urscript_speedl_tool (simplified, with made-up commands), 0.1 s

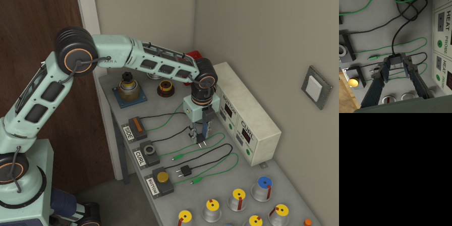R 99 996 757, 2 100 2, 88 -3 48, 32. Camera 1083, 0 76 65, 100 0 0

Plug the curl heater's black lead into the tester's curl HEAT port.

speedl(in_tool([-0.089, 0.050, 0.015, -0.41, -0.20, -2.07]), a=5)
rq_move(255)
